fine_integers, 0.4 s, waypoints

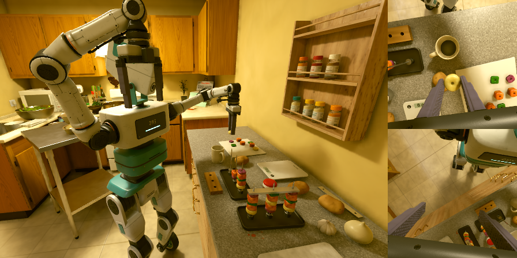R 323 -185 1383, 0 0 -100, 0 100 0, 128. L 423 379 1109, 0 0 -100, -64 77 0, 39. Base. Camera 779 -590 1487, -51 79 -33, 84 54 -2
32328,-18506,138344,5,31408,-10,12800,42302,37937,110906,10605,-29528,-49,3933,0,0,0

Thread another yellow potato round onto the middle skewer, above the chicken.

32325,-18521,138343,6,31414,8,12800,49186,24599,111357,10600,-29545,63,3739,0,-1,-3
